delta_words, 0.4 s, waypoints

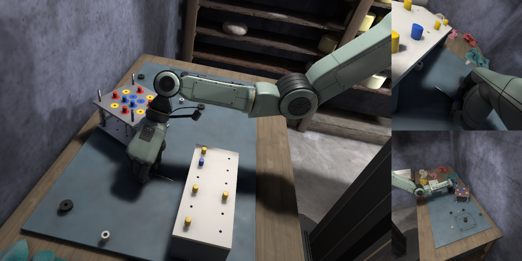R -60 602 481, 1 100 0, -40 0 -92, 1, tips 22 40 129, 24 68 131, 8 52 89, -14 48 79. Base. Camera 1493, 8 66 75, 99 -12 0

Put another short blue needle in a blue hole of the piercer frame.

R up 5 close 1t501504498i501497498m500499496r500500496
